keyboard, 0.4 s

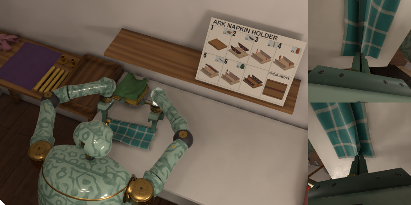R 5 1614 1104, -12 92 -36, 29 38 88, 2. L -258 1612 1165, -12 92 -36, -29 -38 -88, 2. Base. Camera 1648, 0 78 62, 100 -1 0

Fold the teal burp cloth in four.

R> d3 f10 w6 k2 q1 z3 L> d1 f10 w6 k2 j1 x2
